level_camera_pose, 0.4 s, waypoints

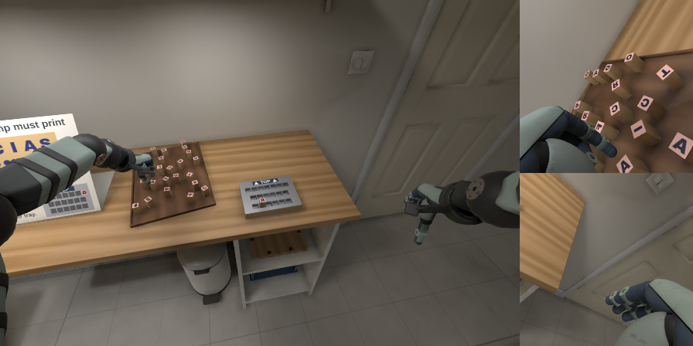R 317 394 282, 0 100 0, 29 0 96, 81, tips 13 -10 103, 18 89 104, 3 90 105, -11 90 102. L -352 521 532, 0 100 0, -7 0 -100, 12, tips 13 -22 104, 13 -56 105, 6 -37 62, -8 -34 55. Base. Head -4 43. Camera 596, 0 68 73, 100 0 0
R579598321500600500529500596081t500500500i500500500m500500500r500500500 L412630383500600500493500400012t500500500i500500500m500500500r500500500 B500500500 E500500

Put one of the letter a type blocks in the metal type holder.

L409632384500600500492500400012m500501500
